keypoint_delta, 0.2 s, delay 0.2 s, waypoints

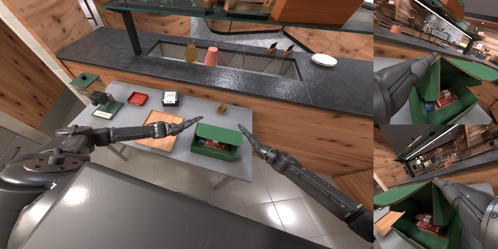R 242 552 278, -89 42 19, 16 -11 98, 29, tips 51 83 66, 23 121 81, 4 129 85, -15 122 82, -33 103 71. L 61 554 331, 85 42 -32, -40 11 -91, 27, tips 52 -83 65, 22 -117 85, 4 -129 86, -15 -122 82, -34 -103 72. Base. Head 17 56. Camera 1502, 0 83 56, 100 0 0

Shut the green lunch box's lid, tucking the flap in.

R503499503500497499497499491t496504497i500500500m500500501r500500500l500500500 L499498505499499500497501491t495496498i500497496m501500500r500500499l501501501 B500500500
